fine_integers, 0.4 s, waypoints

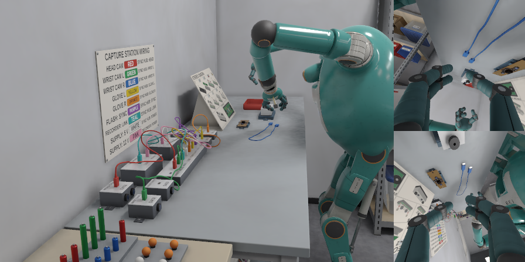R 414 -309 1005, -12 74 -67, -97 7 25, 23, tips 0 -21 145, 12 19 147, -12 19 147. L 315 -67 912, -13 -73 -67, 96 7 -26, 24, tips 0 21 145, 12 -20 147, -12 -20 146. Base. Camera 202 1860 1275, 24 -94 -24, -97 -24 -3
41434,-30903,100466,-16307,19461,9755,2275,0,-2062,14546,1151,1925,14677,-1151,1920,14667,31488,-6738,91203,16315,19643,-9809,2440,0,2141,14521,1152,-2017,14667,-1151,-2001,14631,0,0,0

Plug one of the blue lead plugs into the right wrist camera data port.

41465,-30828,100465,-16310,19469,9754,2262,0,-1994,14480,1151,1914,14682,-1152,1953,14677,31521,-6648,91193,16308,19641,-9820,2472,0,2151,14519,1151,-2027,14662,-1152,-2048,14625,83,-3082,-2
